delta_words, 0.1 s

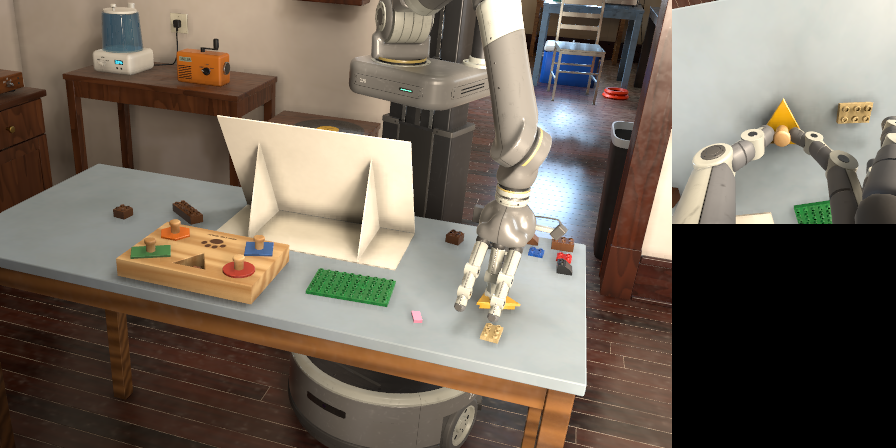R 334 637 1161, 0 100 0, -49 0 -87, 18, tips 0 -25 176, 30 123 158, 0 16 178, -30 123 158. Camera 677, 2 41 91, 100 -5 0

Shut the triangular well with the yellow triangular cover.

R left 5 up 5 close 16t500504499i500492506m500496499r500492506
